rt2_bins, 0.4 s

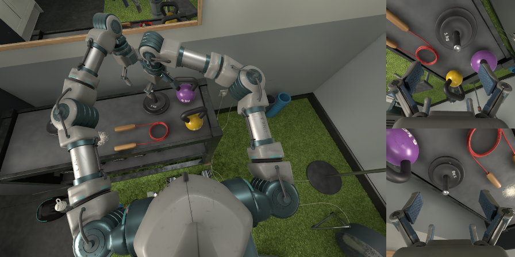R 540 52 1074, 12 13 -98, -71 70 0, 96. L 624 135 1071, -13 -12 -99, 70 -71 0, 96. Base. Head -12 66. Camera 94 -17 1593, 39 -8 -92, -20 -98 0

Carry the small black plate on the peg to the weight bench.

0 128 130 128 128 128 128 0 128 130 128 128 128 128 0 128 129 128 128 128
